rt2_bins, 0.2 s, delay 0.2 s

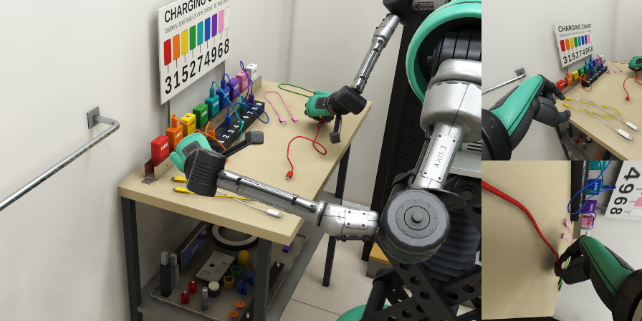R 390 -316 20, 0 -77 -64, 100 0 0, 0, tips 16 36 124, 16 56 126, 7 44 66, -10 42 59, -22 41 53. L 456 300 162, 5 -62 -78, -78 46 -42, 14, tips 15 -26 125, 15 -67 126, 7 -44 74, -10 -40 66, -21 -39 60. Base. Camera 17 1188 744, 33 -80 -50, -91 -40 4

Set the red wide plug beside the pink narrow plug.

0 128 128 127 128 128 128 254 128 128 128 128 128 128 128 128 128 128 128 128 128 128 128 128 128 128 128 128 128 217 128 128 128 128 128 128 128 128 128 128 128 128 128 128 128 128 128 128
